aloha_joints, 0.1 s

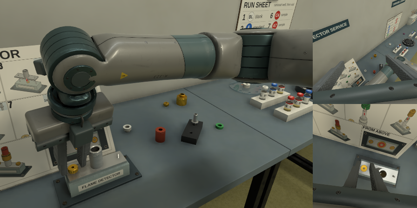R joints 78 9 -84 97 -122 93 81, 634 67 66, 35 2 -94, 8 -100 0, 29. L joints 107 30 -45 112 -94 91 46, 555 40 590, 60 -58 -55, -67 -74 6, 128. Torso joints 707. Camera 238 143 402, 72 -52 -46, -57 -82 3
[1.862, 0.524, -0.780, 1.954, -1.641, 1.596, 0.799, 1.00, 1.356, 0.156, -1.464, 1.692, -2.131, 1.616, 1.409, 0.22, 0.707]

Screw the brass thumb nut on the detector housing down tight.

[1.862, 0.524, -0.780, 1.954, -1.640, 1.596, 0.799, 1.00, 1.366, 0.111, -1.403, 1.478, -1.890, 1.658, 1.201, 0.22, 0.707]
